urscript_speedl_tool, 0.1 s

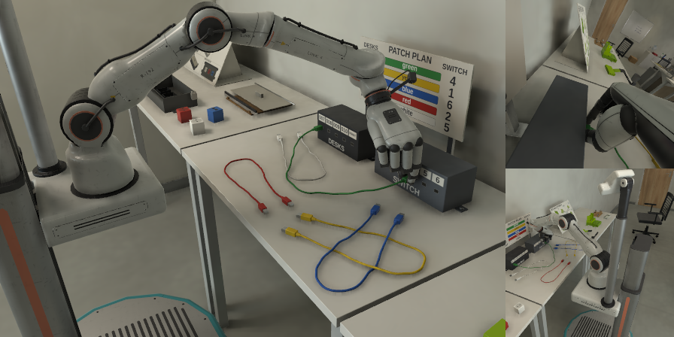R 353 598 1049, 16 99 1, 19 -2 -98, 2, tips 16 49 176, 23 81 179, 9 64 89, -14 61 79, -31 59 72. Base. Camera 663, -3 47 88, 100 7 0

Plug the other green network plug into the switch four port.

speedl(in_tool([0.001, 0.009, -0.008, 0.00, 0.00, 0.00]), a=5)
rq_move(249)
set_thumb([0.000, 0.000, 0.000])
set_index([0.000, 0.021, 0.004])
set_middle([0.000, 0.000, 0.000])
set_ring([0.000, 0.000, 0.000])
set_little([0.000, 0.000, 0.000])
set_base([0.000, 0.000, 0.00])
